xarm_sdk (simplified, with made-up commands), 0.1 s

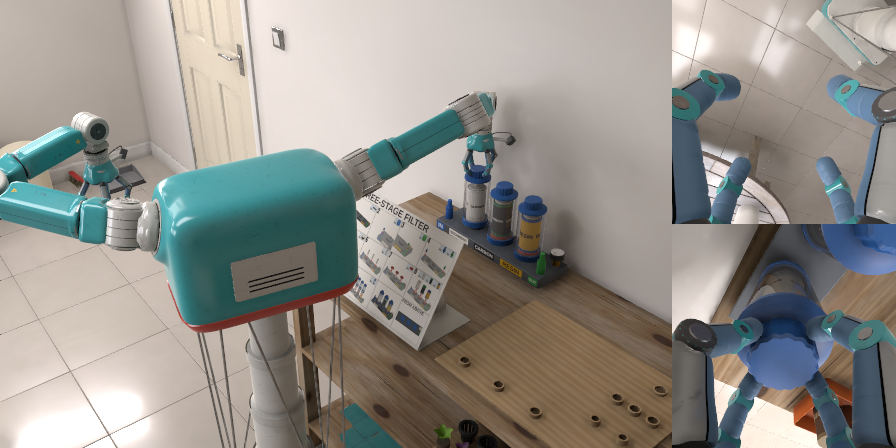R 283 -767 231, 1 0 -100, -4 100 0, 45, tips 0 -29 123, 29 0 123, 0 30 123, -31 0 123. L 355 295 346, 0 0 -100, -9 -100 0, 80, tips 0 46 123, 47 0 123, 0 -47 123, -46 0 123. Base. Camera -1408 338 1259, 80 -30 -52, -38 -92 -5
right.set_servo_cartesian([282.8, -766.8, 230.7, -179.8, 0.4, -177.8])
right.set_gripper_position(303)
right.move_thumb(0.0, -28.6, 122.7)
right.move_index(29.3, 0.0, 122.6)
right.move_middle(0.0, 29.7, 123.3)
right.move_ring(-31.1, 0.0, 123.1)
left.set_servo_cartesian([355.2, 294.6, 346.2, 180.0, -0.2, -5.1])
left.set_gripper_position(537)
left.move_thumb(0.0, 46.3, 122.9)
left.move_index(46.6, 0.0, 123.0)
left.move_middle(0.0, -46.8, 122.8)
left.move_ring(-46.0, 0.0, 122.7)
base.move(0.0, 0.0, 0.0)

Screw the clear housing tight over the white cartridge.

right.set_servo_cartesian([282.5, -767.4, 230.5, -179.8, 0.4, -197.3])
right.set_gripper_position(193)
right.move_thumb(0.0, -17.6, 118.7)
right.move_index(12.3, 0.0, 116.6)
right.move_middle(0.0, 10.7, 116.3)
right.move_ring(-12.1, 0.0, 116.1)
left.set_servo_cartesian([354.9, 294.4, 346.4, 180.0, -0.2, -5.1])
left.move_thumb(0.0, 45.7, 122.9)
left.move_index(47.0, 0.0, 123.0)
left.move_middle(0.0, -47.1, 122.8)
left.move_ring(-45.6, 0.0, 122.7)
